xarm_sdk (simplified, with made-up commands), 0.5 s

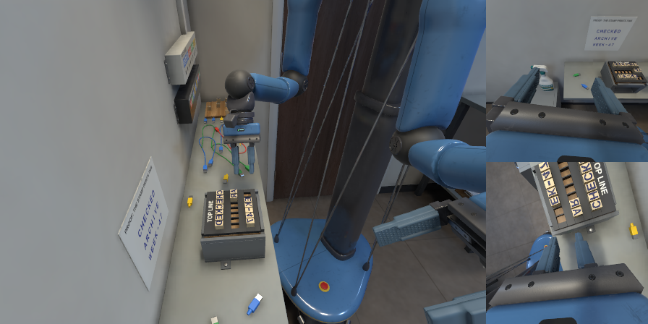R 408 31 139, 17 42 -89, 87 -48 -6, 30. L 402 455 293, 84 -33 -42, -43 -89 -16, 94. Base. Camera 620 515 552, -32 -74 -59, -91 42 -3
right.set_servo_cartesian([408.4, 30.5, 139.1, -175.9, -26.8, 59.2])
right.set_gripper_position(273)
left.set_servo_cartesian([401.7, 454.5, 292.7, -159.3, -63.3, -44.2])
left.set_gripper_position(850)
base.move(0.0, 0.0, 0.0)

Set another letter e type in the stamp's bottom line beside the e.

right.set_servo_cartesian([391.4, -90.3, 124.9, -172.4, -20.7, 47.9])
left.set_servo_cartesian([401.9, 454.9, 292.4, -159.4, -63.2, -44.1])
